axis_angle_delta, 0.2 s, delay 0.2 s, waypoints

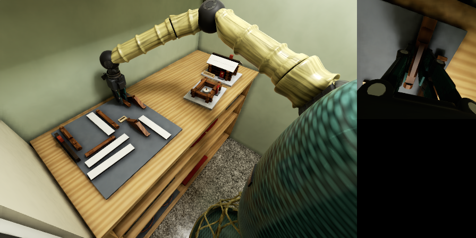R 909 -209 40, 0 -1 -100, -17 -99 1, 19. Base. Camera 285 261 639, 33 -61 -73, -87 -50 3

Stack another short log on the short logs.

position: -2.9 -3.0 6.2; rotation: -0.34 -0.87 -0.35 0.1; gripper: 1.1
base: 0.0 0.0 0.0
